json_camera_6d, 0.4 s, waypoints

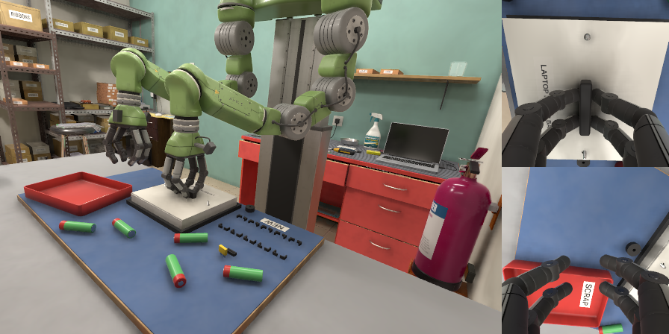R -349 -22 725, -11 98 17, 97 14 -19, 34, tips 19 -25 146, 18 25 147, -18 25 147, -18 -25 147. L -165 57 649, -8 95 29, -60 18 -78, 10, tips 19 13 146, 18 -13 146, -18 -13 146, -18 13 146. Base. Camera 314, 9 -96 -28
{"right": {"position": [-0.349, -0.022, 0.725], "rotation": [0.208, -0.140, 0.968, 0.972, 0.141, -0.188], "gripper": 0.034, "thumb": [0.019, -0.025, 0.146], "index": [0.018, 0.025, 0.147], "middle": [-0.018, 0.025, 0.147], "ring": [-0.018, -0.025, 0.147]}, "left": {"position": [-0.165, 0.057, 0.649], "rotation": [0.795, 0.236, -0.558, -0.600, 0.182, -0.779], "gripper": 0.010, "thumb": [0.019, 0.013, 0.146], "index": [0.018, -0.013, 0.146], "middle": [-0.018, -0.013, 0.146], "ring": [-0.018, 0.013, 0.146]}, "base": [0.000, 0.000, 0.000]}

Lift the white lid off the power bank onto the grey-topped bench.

{"right": {"position": [-0.350, -0.023, 0.725], "rotation": [0.037, -0.158, 0.987, 0.995, 0.098, -0.022], "gripper": 0.034, "thumb": [0.019, -0.026, 0.146], "index": [0.018, 0.025, 0.147], "middle": [-0.018, 0.025, 0.146], "ring": [-0.018, -0.025, 0.146]}, "left": {"position": [-0.164, 0.055, 0.648], "rotation": [0.796, 0.236, -0.558, -0.600, 0.181, -0.779], "gripper": 0.000, "thumb": [0.019, -0.009, 0.135], "index": [0.018, 0.017, 0.129], "middle": [-0.018, 0.016, 0.130], "ring": [-0.018, -0.016, 0.130]}, "base": [0.000, 0.000, 0.000]}
